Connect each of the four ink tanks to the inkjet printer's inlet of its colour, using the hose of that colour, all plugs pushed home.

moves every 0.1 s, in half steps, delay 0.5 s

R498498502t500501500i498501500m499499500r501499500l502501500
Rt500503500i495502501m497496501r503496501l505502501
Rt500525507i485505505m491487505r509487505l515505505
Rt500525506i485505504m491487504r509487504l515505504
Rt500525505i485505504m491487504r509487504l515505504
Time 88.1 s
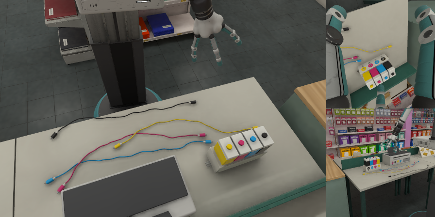C558 R553637405543590503560474424158t500410647i585472647m553573647r447573647l415472647e477497436

Rt500526502i484505503m490487503r510487503l516505503
Rt500522500i484505502m490487502r510487502l516505502
Rt500516499i484505501m490487501r510487501l516505501
Rt500509498i484505500m490487500r510487500l516505500
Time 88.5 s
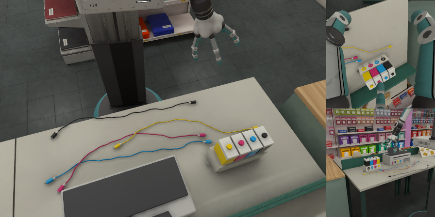C558 R553637405543590503560474424134t500430652i574476650m546563650r454563650l426476650e477497436

Rt500509497i485505499m491487499r509487499l515505499
Rt500509496i485505498m491487498r509487498l515505498
Rt500509495i487504497m491487497r509487497l515505497
Rt500506496i490503497m491488497r509487497l514505497
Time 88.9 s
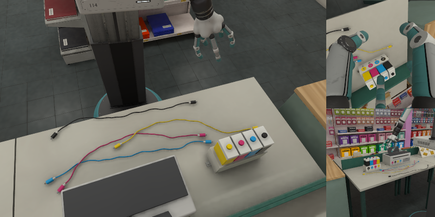C558 R553637405543590503560474424091t500457653i555482653m534548653r466548653l445482653e477497436

Ri493502497m492489497r509488496l513504497
Ri494502497m493491497r509488495l511504497
R496498500i495502497m494491497r509488494l511503497
R494498502m495492498r508488494
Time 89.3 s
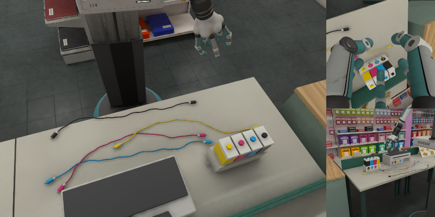C558 R553637405543590503560474424058t500468649i537488651m523532651r477532651l463488651e477497436

Rr508489493
Rr508489492
Rm499499500r508490492l501501500
Rr507490491
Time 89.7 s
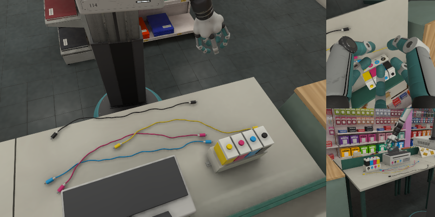C558 R553637405543590503560474424034t500471646i529491647m514520648r488517646l478493648e477496436

Rr507491490
R496500498504506498500r506491490
R494504492508512498500r506492489
R491516482514520496500r506492489
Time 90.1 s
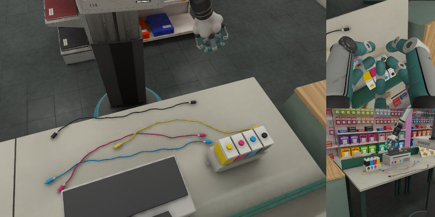C558 R553637406543590503560474424017t500471647i527491646m511515647r498502636l482494647e477496436

R489528472518526497500r505493489
R485540459520528497500r505493488
R484546451520528495500r504494488
R480552443520530495500r503495489
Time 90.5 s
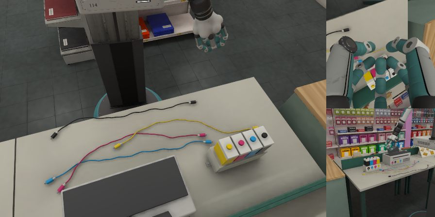C558 R552638404544590504555477420022t500471646i527491646m511515647r506492623l482495647e477497435

R480556441520530495500r502497491
R480560439520530495500r501499493
R478560439520530497500r500500495
R478562437520530497500r500500495
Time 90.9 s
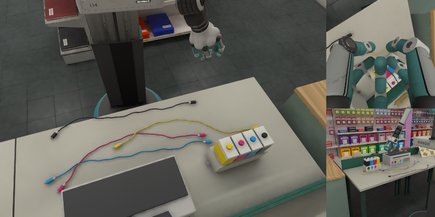C558 R550645397548588508539487409028t500471646i527491646m511515647r511485611l482495647e482502425

R478564435520530495500r500500495
R478566435520528495500r500501495
R480566435520528495500r500501495
R480566435520530497500
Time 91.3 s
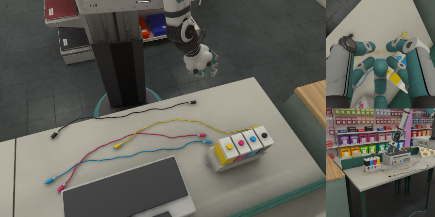C558 R546658383552585510517501401030t500471646i527491646m511515647r513482601l482495647e485513410

R480564435520530497500
R480564435520530495500
R480566437520530495500
R482566439520530497500
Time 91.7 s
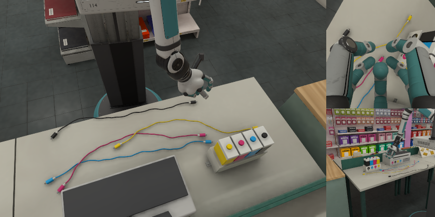C558 R543673369557581512496517401030t500471646i527491646m511515647r513483595l482495647e486527394

R484562441520530497500
R486560445520530497500
R488558450520530497500
R491552458520530497500
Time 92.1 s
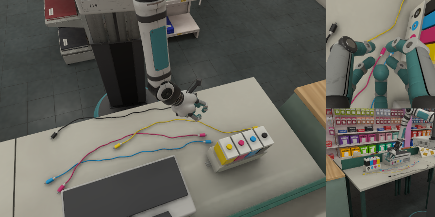C558 R539687355562577511476533409029t500471646i527491646m511515647r513483593l482495647e482544382

R495544466518528497500
R501532480512520496500
R502520490508514498500
hold
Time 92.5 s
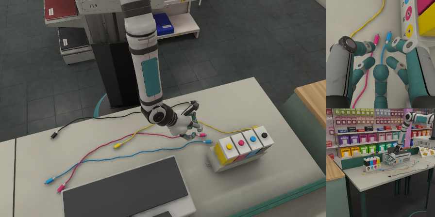C558 R537701343566574509458547422029t500471646i527491646m511515647r513483593l482495647e479561375

hold
hold
hold
R512504504500496496500
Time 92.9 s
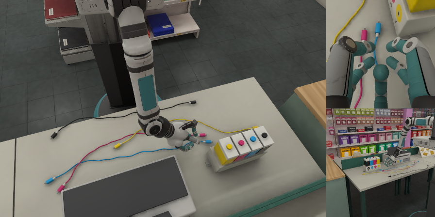C558 R537709337569572507448556436029t500471646i527491646m511515647r513483593l482495647e478571374

R526512509500492492500
R542522513500488490500
R550524514500484488500
R546522514502486488500
R532514509502490492500
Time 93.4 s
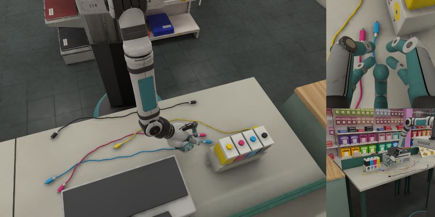C558 R538709337570571507448557436029t500471646i527491646m511515647r513483593l482495647e478572374

R516506507500494496500
hold
hold
hold
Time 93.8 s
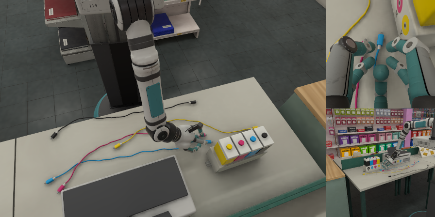C558 R549715340574565516460561432029t500471646i527491646m511515647r513483593l482495647e482583375

hold
R508506502
R518516505500500498500
R516520507
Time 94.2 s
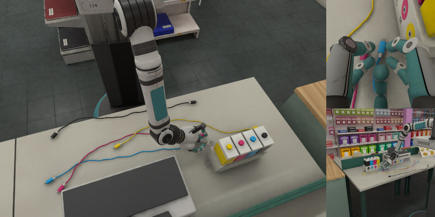C558 R550716341574565517462562431029t500471646i527491646m511515647r513483593l482495647e482586376

R510520506
R504512504
hold
R498500502m499503500
Rm498504500l496502501
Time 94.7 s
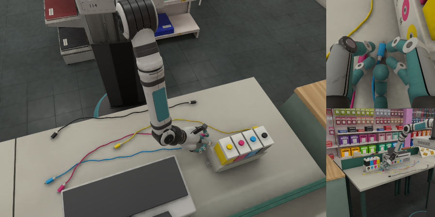C558 R553719341575564517463562431029t500471646i527491646m511515647r513483593l482495647e484590377

Rm493497500l505505500
Rm492497500l505506500
Rm493498500
Rm498503501l499503501
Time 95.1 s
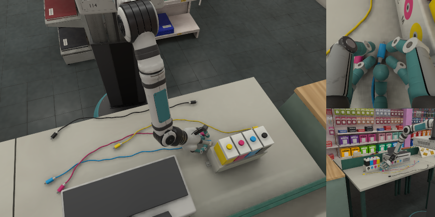C558 R554720341575564517463562431029t500471646i527491646m512513646r513483593l484493646e484592377

Rm501506502l496501502
Rm503507503l494500503
hold
hold
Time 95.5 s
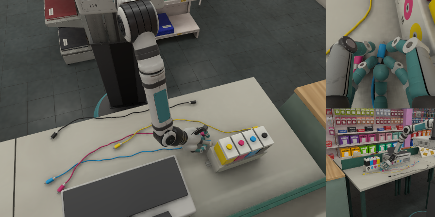C558 R554720341575564517463562431025t500471646i527491646m507510646r513483593l489496646e484592378

hold
hold
hold
Rm492489492l513504492
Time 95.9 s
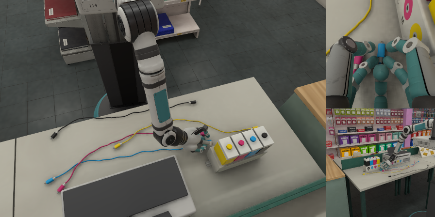C558 R554720341575564517463562431026t500471646i527491646m508511647r513483593l488496647e484592377

hold
hold
Rm494494495l508505495
Rl507506495
hold
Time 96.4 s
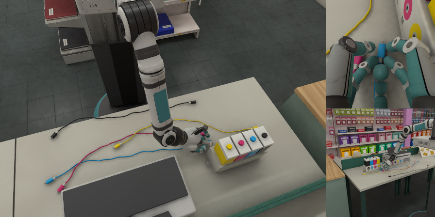C558 R554720341575564517463562431025t500471646i527491646m507510646r513483593l489496646e484592377

Rm494495496
hold
hold
R498482510502500502500
R497466518504500504500
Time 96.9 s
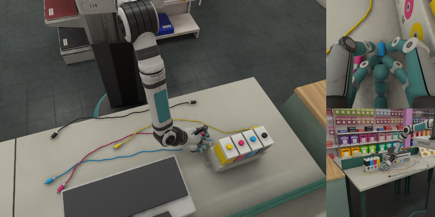C558 R554720341575564517463562431024t500471646i527491646m507507645r513483593l492496645e484592378

R501458522508506512500
R505462524511514522500
R511464522511518526500
R513468522509522526500
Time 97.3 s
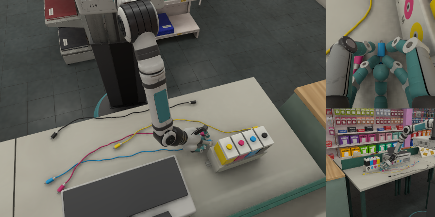C558 R554719342575564518462562431024t500471646i527491646m507507645r513483593l492496645e484591377

R515470521507524526500
R517474519505524526500
R519476519503526526500
R521480519499528526500
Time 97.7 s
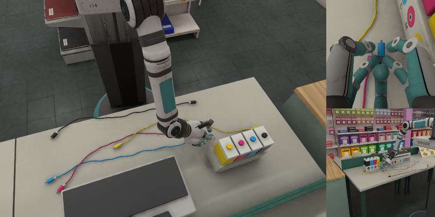C558 R555712346567573516448561440024t500471646i527491646m507507645r513483593l492496645e489576379

R521482519497530522500
R521484519495530520500
R523484517491532518500
R523486517489532516500
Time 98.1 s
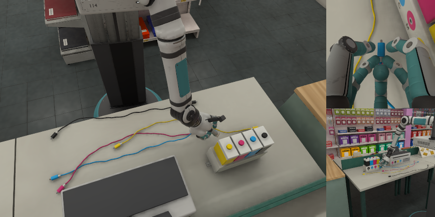C558 R559706350552585506425549456024t500471646i527491646m507507645r513483593l492496645e497564385

R523490517488532512500
R524490515486534508500
R522494515486534504500
R522496513484532501500
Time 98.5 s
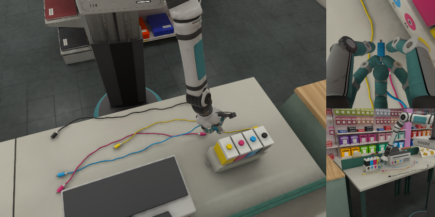C558 R563704353540591494412537471024t500471646i527491646m507507645r513483593l492496645e505557393

R522498513482532497500
R522498511480532493500
R522500509480532491500
R522500507482532489500
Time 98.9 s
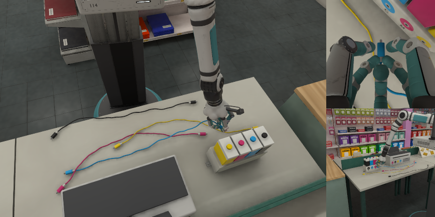C558 R569702355531592477405529491024t500471646i527491646m507507645r513483593l492497645e512555401

R520502507482530485500
R518506505481528483500
R518508503481526481500
R516510501481526479500
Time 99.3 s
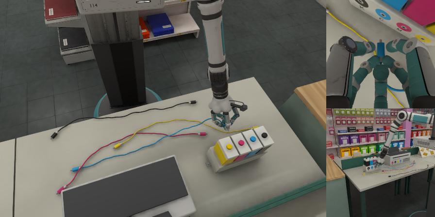C558 R574702356526587458406532509024t500471646i527491646m507508645r513483593l492497645e518557409

R514512498483524479500
R512514496485520479500
R508514494487516484500
R502514494490512488500
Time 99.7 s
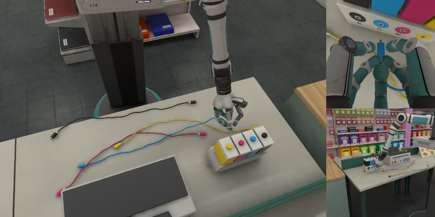C558 R579704356525577441414545523024t500471646i527491646m507507645r513483593l492497645e523564415

R500508498
hold
hold
hold
